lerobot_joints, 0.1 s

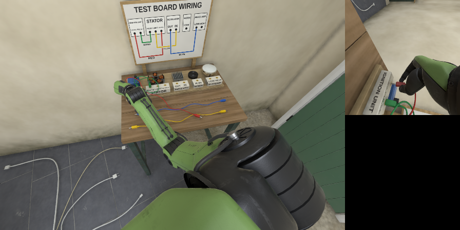R joints 26 2 83 -40 -64, 715 -213 78, 65 -57 -51, 70 71 9, 1, tips 8 33 124, 17 54 125, 7 44 65, -10 43 57. Torso joints 637. Base. Camera 107 -46 613, 46 -37 -81, -63 -78 0
{"j1.pos": 25.6, "j2.pos": 1.9, "j3.pos": 83.4, "j4.pos": -39.8, "j5.pos": -64.5, "grip.pos": 1, "thumb_x.pos": 8.4, "thumb_y.pos": 33.4, "thumb_z.pos": 124.0, "index_x.pos": 16.6, "index_y.pos": 54.4, "index_z.pos": 125.4, "middle_x.pos": 6.7, "middle_y.pos": 44.2, "middle_z.pos": 64.7, "ring_x.pos": -9.8, "ring_y.pos": 42.9, "ring_z.pos": 57.3, "t1.pos": 636.7, "forward.pos": 0.0, "left.pos": 0.0, "turn_left.pos": 0.0}

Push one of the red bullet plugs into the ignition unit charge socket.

{"j1.pos": 25.4, "j2.pos": 1.9, "j3.pos": 82.6, "j4.pos": -38.9, "j5.pos": -64.5, "grip.pos": 0, "thumb_x.pos": 12.2, "thumb_y.pos": 42.0, "thumb_z.pos": 121.9, "index_x.pos": 17.5, "index_y.pos": 47.5, "index_z.pos": 122.9, "middle_x.pos": 6.8, "middle_y.pos": 44.2, "middle_z.pos": 64.3, "ring_x.pos": -9.7, "ring_y.pos": 42.9, "ring_z.pos": 57.3, "t1.pos": 636.7, "forward.pos": 0.0, "left.pos": 0.0, "turn_left.pos": 0.0}
